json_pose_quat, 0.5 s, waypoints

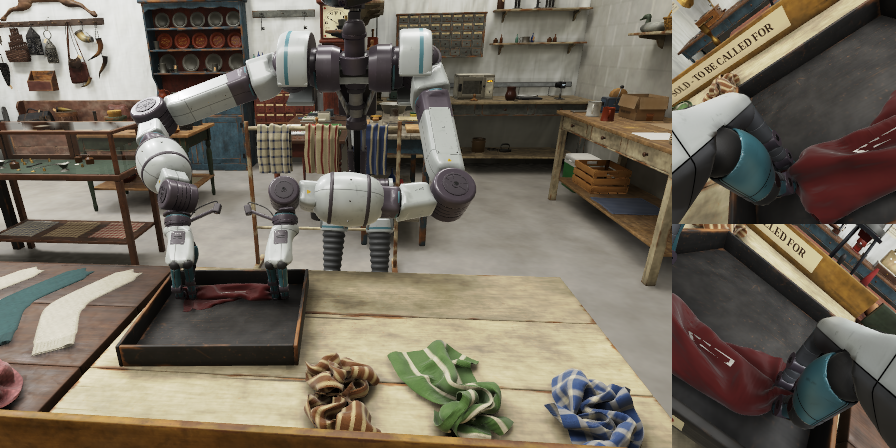R 614 -384 830, 2 0 -100, 97 23 2, 0, tips 21 46 154, 31 64 155, 6 62 154. L 596 -152 831, 1 0 -100, -98 -18 -1, 0, tips 21 -44 154, 31 -63 155, 6 -62 154. Base. Camera 1575 115 1402, -93 -11 -36, -11 99 -2
{"right": {"position": [0.614, -0.384, 0.830], "rotation": [0.007, 0.620, 0.784, 0.006], "gripper": 0.000, "thumb": [0.021, 0.046, 0.154], "index": [0.031, 0.064, 0.155], "middle": [0.006, 0.062, 0.154]}, "left": {"position": [0.596, -0.152, 0.831], "rotation": [0.003, -0.767, 0.642, -0.002], "gripper": 0.000, "thumb": [0.021, -0.044, 0.154], "index": [0.031, -0.063, 0.155], "middle": [0.006, -0.062, 0.154]}, "base": [0.000, 0.000, 0.000]}

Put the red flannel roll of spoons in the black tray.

{"right": {"position": [0.614, -0.385, 0.828], "thumb": [0.023, 0.066, 0.147], "index": [0.029, 0.049, 0.149], "middle": [0.006, 0.059, 0.152]}, "left": {"position": [0.593, -0.152, 0.830], "thumb": [0.023, -0.067, 0.147], "index": [0.029, -0.048, 0.149], "middle": [0.007, -0.056, 0.152]}}
